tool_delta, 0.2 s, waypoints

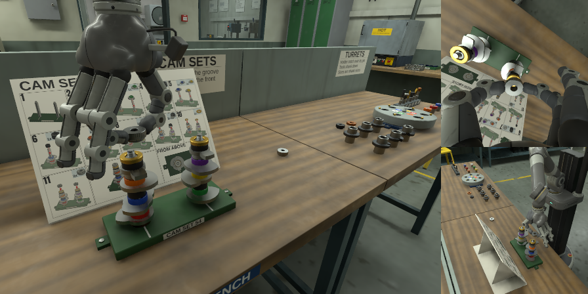R -136 157 367, 0 100 -1, -48 -1 -88, 30, tips 0 -29 157, 30 95 176, 0 24 160, -30 95 176. Camera 362, 1 43 90, 100 -3 0

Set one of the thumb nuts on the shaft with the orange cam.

R486500508500499500485t500507497i500501500m500489495r500500500
